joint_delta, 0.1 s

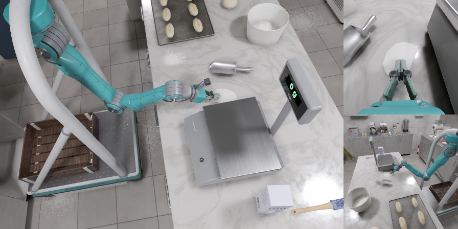R joints 24 15 114 22 -76 160, 941 -188 922, 83 3 -56, 4 -100 0, 0. Camera 737 -788 1930, -2 48 -88, 98 -15 -10

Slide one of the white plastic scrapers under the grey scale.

R503486505500502494500
